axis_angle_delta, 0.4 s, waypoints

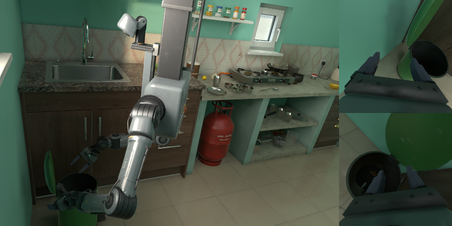R 479 10 488, 57 43 -70, 80 -9 60, 60. L 447 260 463, 75 -34 -57, -38 -92 6, 83. Base. Camera -170 1155 1481, 11 -90 -41, -97 -18 13

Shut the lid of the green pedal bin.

right position: 6.0 3.6 12.0; rotation: -0.76 -0.04 0.65 27.9
left position: 0.0 0.0 0.0
base: 0.0 0.0 0.0
